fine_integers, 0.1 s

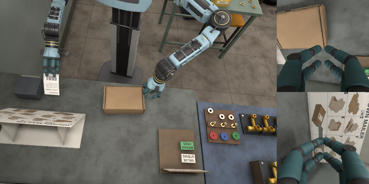R 501 -253 190, 80 15 -58, 57 11 81, 0, tips 19 -5 130, 19 6 131, -19 6 130, -19 -5 130. L 475 262 184, 15 -15 -98, -11 98 -17, 5, tips 19 11 131, 19 -11 131, -19 -11 131, -19 11 131. Base. Camera 934 198 1062, -46 1 -89, -21 97 12
50124,-25266,19038,15172,18246,9372,0,1857,-532,12993,1857,604,13086,-1857,616,13007,-1857,-532,12952,47491,26202,18391,-1802,29852,-2390,549,1852,1102,13125,1857,-1067,13118,-1857,-1096,13083,-1857,1120,13110,0,0,0

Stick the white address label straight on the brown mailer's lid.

51040,-19515,19050,15096,18290,9506,0,1857,345,12583,1857,-1061,12223,-1857,-834,12292,-1857,683,12305,47822,25274,18453,-419,30116,-2061,578,1852,1154,13082,1857,-1070,13127,-1857,-1133,13096,-1857,1156,13122,7,4,1
